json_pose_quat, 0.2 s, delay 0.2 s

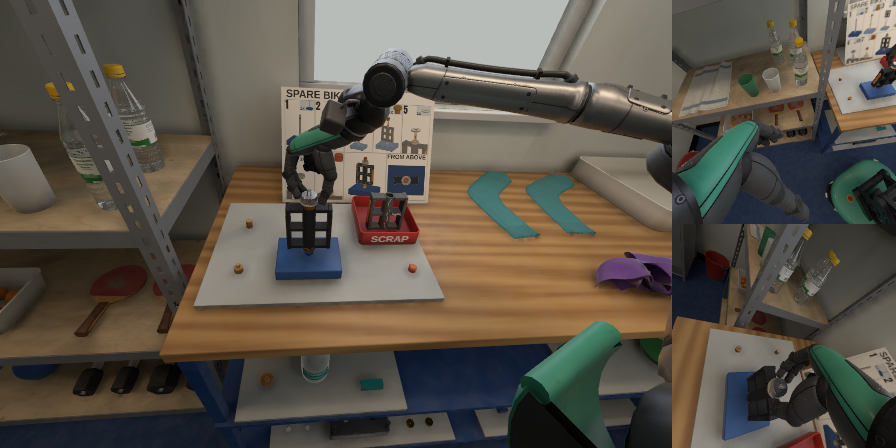R 517 -211 1026, -1 -1 -100, 84 54 -1, 31, tips 15 24 124, 24 70 125, 6 69 125, -10 39 65, -22 40 58. L 401 346 1209, -31 -29 -91, -95 13 29, 96, tips 15 12 123, 21 -106 124, 4 -106 125, -13 -107 122, -28 -104 102. Base. Head -28 32. Camera 142 -42 1290, 67 -40 -63, -47 -88 7
{"right": {"position": [0.517, -0.211, 1.026], "rotation": [0.001, 0.481, 0.877, -0.008], "gripper": 0.031, "thumb": [0.015, 0.024, 0.124], "index": [0.024, 0.070, 0.125], "middle": [0.006, 0.069, 0.125], "ring": [-0.010, 0.039, 0.065], "little": [-0.022, 0.040, 0.058]}, "left": {"position": [0.401, 0.346, 1.209], "rotation": [0.217, 0.660, -0.719, -0.001], "gripper": 0.096, "thumb": [0.015, 0.012, 0.123], "index": [0.021, -0.106, 0.124], "middle": [0.004, -0.106, 0.125], "ring": [-0.013, -0.107, 0.122], "little": [-0.028, -0.104, 0.102]}, "base": [0.000, 0.000, 0.000], "head": [-0.490, 0.551]}

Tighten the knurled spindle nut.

{"right": {"position": [0.519, -0.209, 1.026], "rotation": [-0.003, 0.080, 0.997, -0.003], "thumb": [0.015, 0.023, 0.124], "middle": [0.006, 0.070, 0.125], "ring": [-0.010, 0.040, 0.066], "little": [-0.021, 0.039, 0.060]}}
